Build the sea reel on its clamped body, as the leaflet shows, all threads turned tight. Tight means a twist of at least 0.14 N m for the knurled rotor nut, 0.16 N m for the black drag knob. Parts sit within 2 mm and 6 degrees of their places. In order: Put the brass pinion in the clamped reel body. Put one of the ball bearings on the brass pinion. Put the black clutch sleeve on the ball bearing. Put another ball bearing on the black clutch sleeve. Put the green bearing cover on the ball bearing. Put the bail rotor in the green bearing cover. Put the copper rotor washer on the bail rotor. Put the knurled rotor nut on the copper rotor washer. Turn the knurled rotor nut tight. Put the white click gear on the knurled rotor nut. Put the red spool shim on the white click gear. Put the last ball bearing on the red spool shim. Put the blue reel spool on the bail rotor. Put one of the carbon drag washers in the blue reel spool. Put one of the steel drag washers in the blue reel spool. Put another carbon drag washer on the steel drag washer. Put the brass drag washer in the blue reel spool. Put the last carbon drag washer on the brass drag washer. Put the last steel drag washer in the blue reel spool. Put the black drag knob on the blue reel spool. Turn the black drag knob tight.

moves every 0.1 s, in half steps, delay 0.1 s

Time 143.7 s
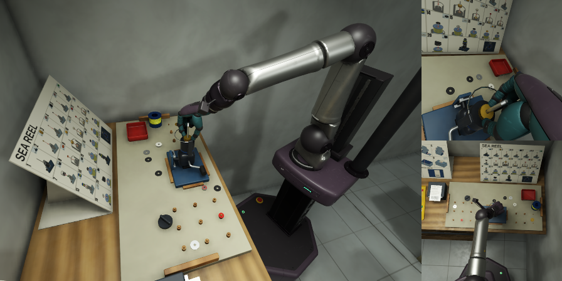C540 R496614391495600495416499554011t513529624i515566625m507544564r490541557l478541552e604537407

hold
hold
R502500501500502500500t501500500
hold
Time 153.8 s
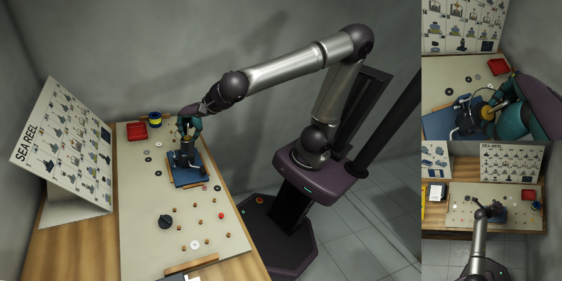C540 R496615391496600494409499542014t514527624i515567625m507544564r491541558l478540553e605537409

R498498506499406504500i500499500
R497498503500408504500e495500524
R494496504500406504500
R494496504499404504500i500498499e465506540
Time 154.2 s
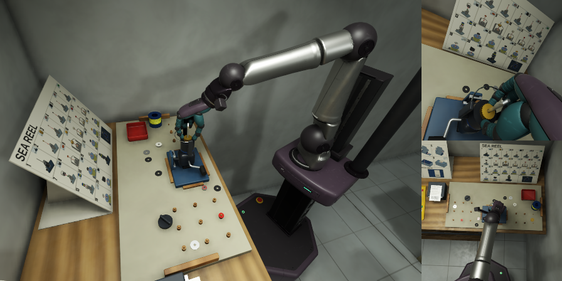C540 R496615391500600493400499494014t514527624i515568625m507544564r491541558l478540553e606537412

R495496502499396502500
R496496500497386501500i500500499
R496496499497374501500i500500501
R499496497497366501500
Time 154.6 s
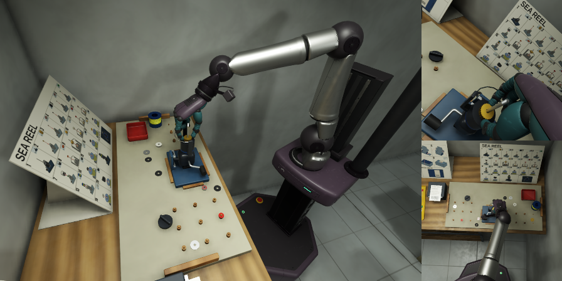C540 R495615391504600495418500443013t514527624i515567624m507544564r491541558l478540553e596539420

R498496499497386503500t501501500m499500510r499499508l501499507
R499498502497426501500t501509499i501492498m500500508r499499507l501499505
R501500503497484501500t501517496i502485495m500500503r499500502l500500502
R504500501498544499500t502520494i503482493m500500497r500500497l500500498
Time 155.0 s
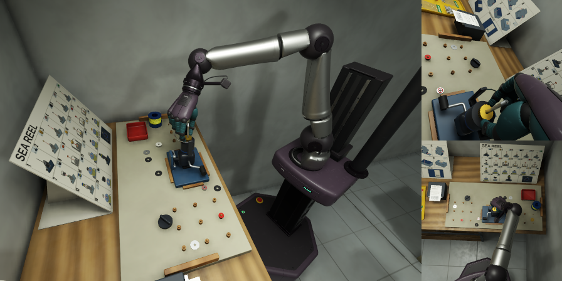C540 R494615391505600496460498408010t515529624i515565625m506543572r490540564l479539558e585544426

R507498503500590500500t501514496i502488496
R508498501500618500500t502514496i502487496m500500497r500500497l501501498
R507498503500624500500t504515496m500500497r500501497l501501498
R508498501499616502500m500500497l501501498
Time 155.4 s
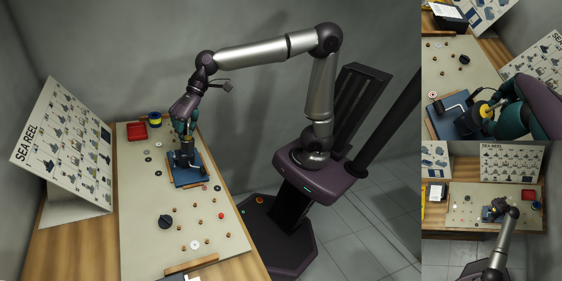C540 R494615391504600494432499427008t513531624i516564624m506543568r490540561l479540555e593540421

R506498500499606502500t505514496i502488497m500500497r500501497l500500498
R505498498499598502500t504512497i501489497l500500498
R505498498499594502500t504511497i501490497m500501498e534494468
R503498497499592502500t504509498i501491498r500501499l500501499
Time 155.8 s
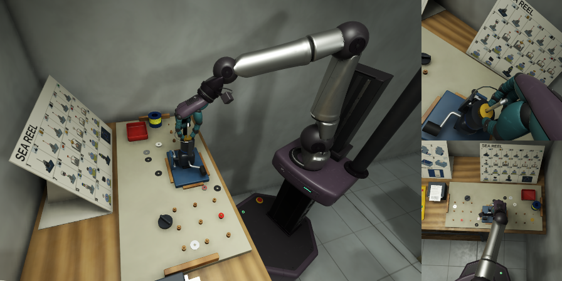C540 R495615392501600493401500484008t514531624i515565625m507544564r490541557l479540552e606537413

R503498497501594503500t503508498i501493498m500501499l500501499
R501498496501598503500t503507498m500501499r500501499e490502470
R501498496502598505500t503505499i501495499
R499498497502576505500t501502500i501498500
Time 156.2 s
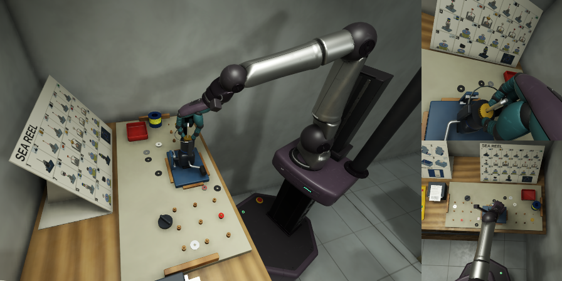C540 R496615392498600493406500533009t514531624i515565625m507545563r490542556l478541551e606537409

R498498499503544503500t500499500i500501500m500499501r500500501
R497498501501494503500t500497500i500503500
R497500501500450500500
R499500504500420500500
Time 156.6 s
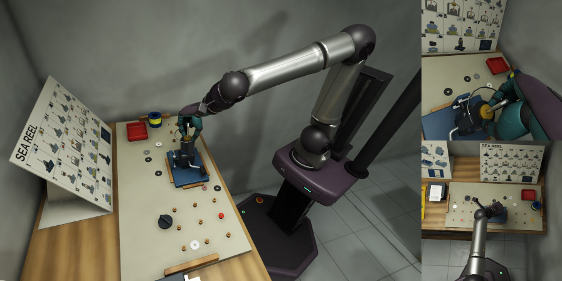C540 R496615391495600495415498553012t513528624i515567625m507544563r490542557l478541551e604538407

R499498504500408500500i500499500
R498496506501406503500t501499500i500499500m500500502r500499502l500499501e506498528
R496496505500408504500m500500503
R496496505500406504500l500499501e480502541
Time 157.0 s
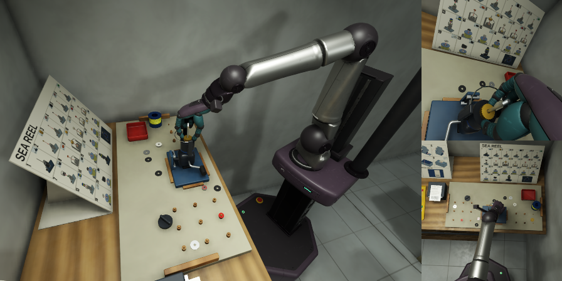C540 R496615391499600493400500507014t514527624i515568625m507544565r490541558l478541552e607537411

R494494504499402504500t500499500r500500501l500500502
R495496502497394503500m500500502r500500502l501499503
R496494500497382501500i500501500r500498503l501499504
R496496499497372503500t501499500m500500502r500498503l500500503
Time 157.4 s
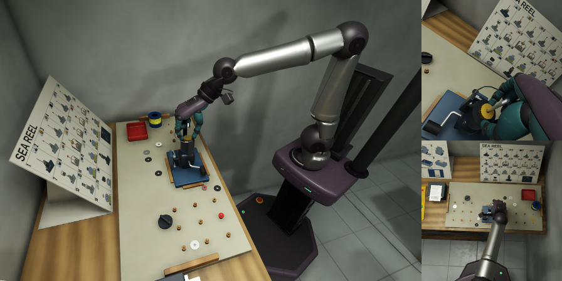C540 R495615392502600494410500457015t514526624i515568625m507544567r491541560l478540554e600538418

R497496497497366501500m500500502r500499503l500500503
R498498499496386500500m500500502
R499498502496422500500m500500502r500500502l500500502
Rm500500502r500500502
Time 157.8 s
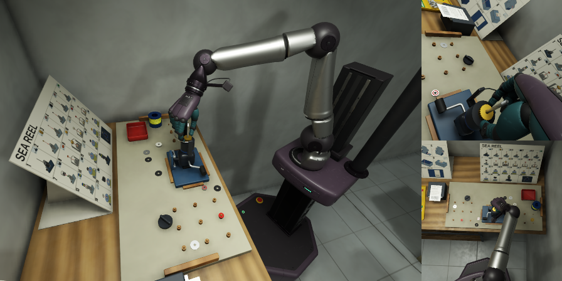C540 R494615391505600496449499414016t515525624i515569625m507544569r491539563l478540557e588542425

R504498501m500500502l500500501
Rm500500502r499501502l501499501
Rm500500502
Rm499500502
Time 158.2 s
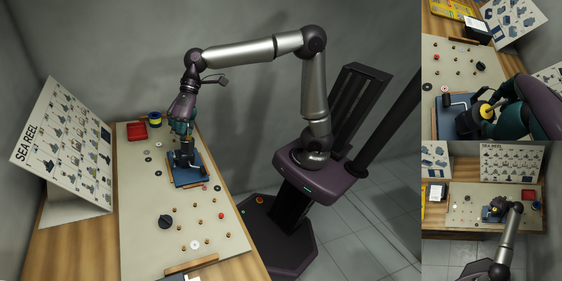C540 R494615391506600495465497406016t515525624i515569625m507544572r490540566l479539559e583545428

Rm499500502
R504500500
R505500498502500501500t500503500i500496500m500500501
hold
R503498499
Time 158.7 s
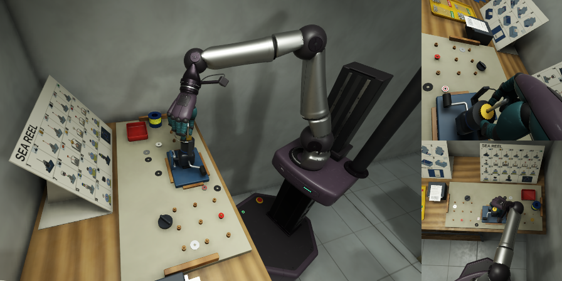C540 R495615391506600496465498406013t515527624i515567625m506543574r490540566l479539559e583544428

Rt500503501i500501500
R502498501t500501500i500498499
Rt501506498i501492498m500500498r500500498l500500499
Rt501508498i501490498m500500497r500500497l501500497
Rm500500497
R502498501500502500500t500508498i501491498m500500497r500500497
